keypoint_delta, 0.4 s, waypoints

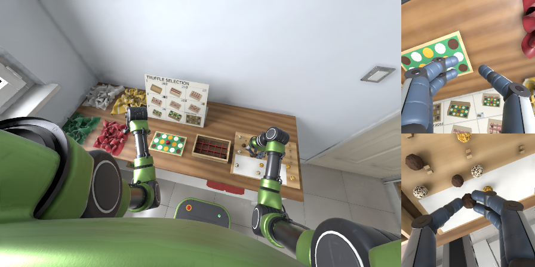R 319 819 325, 19 98 -10, 87 -22 -44, 13, tips 0 -16 144, 12 14 146, -12 15 146. L -339 767 446, 0 100 0, -80 0 60, 32, tips 0 25 145, 12 -24 146, -12 -24 147. Base. Camera 1709, 0 87 49, 100 0 0

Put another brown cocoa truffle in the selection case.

R381500559509497501492502518t500506498i500495498m500493498 L500500500503500498496500503t500500500i500501500m500500500 B500500500
